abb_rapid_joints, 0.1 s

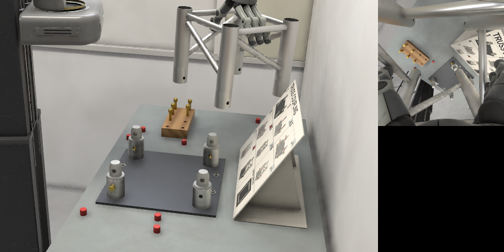R joints -4 34 17 101 -32 57 78, 582 156 369, -2 -5 -100, 46 -89 4, 152, tips 0 -117 158, 30 120 159, 0 120 159, -30 120 159. Torso joints 984. Base. Camera 238 -1446 775, 12 91 -41, 99 -11 4
MoveAbsJ [-4.3,34.2,17.5,101.3,-31.7,57.2,77.7], vmax, fine, tool0;
g_MoveTo 152.3;
Set_thumb [0.0,-116.9,157.9];
Set_index [30.3,119.9,159.2];
Set_middle [0.0,120.4,159.0];
Set_ring [-30.3,120.2,159.2];
Set_torso [983.7];
Set_base [0.0,0.0,0.0];

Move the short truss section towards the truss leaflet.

MoveAbsJ [-8.1,38.7,14.8,96.2,-31.2,56.8,86.4], vmax, fine, tool0;
Set_thumb [0.0,-126.9,148.9];
Set_index [30.3,127.3,151.7];
Set_middle [0.0,127.5,152.1];
Set_ring [-30.3,128.7,151.5];
Set_base [0.2,0.0,0.0];
